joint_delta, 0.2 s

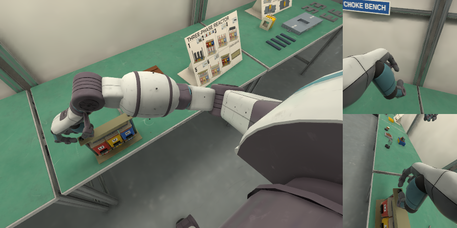R joints 53 29 -57 118 46 -74 9, 539 79 935, 0 0 -100, 50 86 0, 5, tips 19 40 134, 33 74 135, 9 56 87. L joints 100 83 -98 103 36 -14 99, 758 480 1145, 52 -52 -67, -84 -44 -32, 18, tips 24 -31 134, 25 -86 135, 8 -54 93. Torso joints 535. Base. Camera 128 -41 1500, 45 -32 -83, -58 -82 0

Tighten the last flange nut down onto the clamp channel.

R500500500500500500500495t493507500i506495500m500500499 L500500500500500500500501t500501500i500500500m500500500 B500500500
